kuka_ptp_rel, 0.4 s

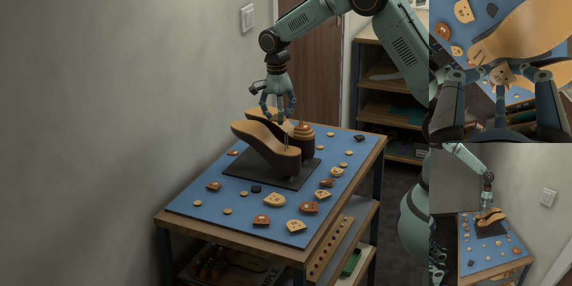R joints 11 26 93 1 57 47, 505 -95 218, -3 0 -100, 53 -85 -2, 40, tips 0 -28 146, 24 14 146, -24 14 146. Torso joints 309. Base. Camera -193 1382 1001, 48 -75 -47, -86 -50 -7

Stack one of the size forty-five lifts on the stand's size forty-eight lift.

PTP_REL {A1 8.73, A2 -1.87, A3 4.71, A4 0.67, A5 -2.48, A6 -7.64}
GRIP(25.1)
